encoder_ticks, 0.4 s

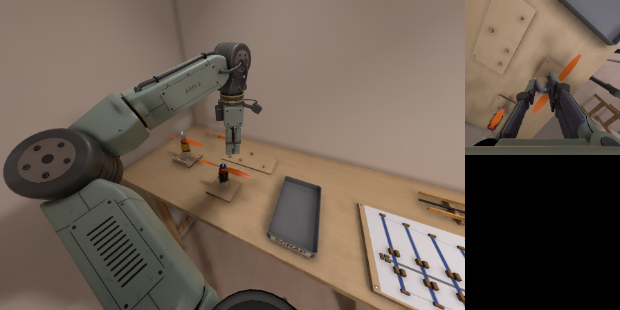R joints -77 116 69 98 -120 -105 -145, 642 163 173, 0 0 -100, -90 -43 0, 22. Torso joints 569. Base. Head 18 37. Camera 238 27 462, 75 25 -61, 32 -95 0
1167,3365,2828,3158,688,850,399,22,569,0,0,2048,2258,2473

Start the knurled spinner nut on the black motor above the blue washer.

1091,3332,2795,3230,689,839,140,14,568,0,0,2048,2258,2473
